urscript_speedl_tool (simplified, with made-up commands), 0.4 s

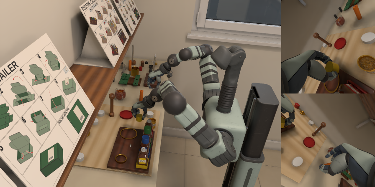R 117 796 1440, 0 100 -1, -96 0 26, 15, tips 13 20 104, 13 58 105, 5 37 62, -8 34 55. L 43 872 1250, -1 100 1, 84 1 -54, 27, tips 13 -18 104, 20 -57 105, 6 -58 105, -9 -36 47. Base. Camera 977, 3 51 86, 100 -6 0

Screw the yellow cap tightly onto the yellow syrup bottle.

right: speedl(in_tool([0.000, 0.000, 0.000, 0.00, 0.00, 0.00]), a=5)
right: rq_move(207)
right: set_thumb([0.000, 0.000, 0.000])
right: set_index([0.000, 0.000, 0.000])
right: set_middle([0.000, 0.000, 0.000])
right: set_ring([0.000, 0.000, 0.000])
left: speedl(in_tool([-0.076, 0.042, -0.049, -0.01, 0.00, -0.71]), a=5)
left: rq_move(218)
left: set_thumb([0.000, 0.000, 0.000])
left: set_index([0.000, 0.000, 0.000])
left: set_middle([0.000, 0.000, 0.000])
left: set_ring([0.000, 0.000, 0.000])
set_base([0.000, 0.000, 0.000])
